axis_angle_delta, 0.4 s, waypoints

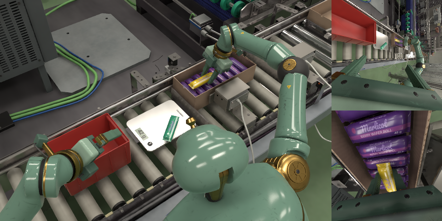R 660 -415 72, 15 29 -94, -99 0 -16, 33. L 426 149 318, 39 -72 -57, -22 -67 71, 110. Camera -85 308 1031, 54 -38 -75, -58 -82 -1

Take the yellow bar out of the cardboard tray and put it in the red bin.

right position: -0.2 0.1 0.8; rotation: 0.06 -0.90 -0.44 0.1; gripper: 2.3
left position: 0.2 -0.4 -0.2; rotation: -0.04 0.57 0.82 1.8; gripper: 7.0
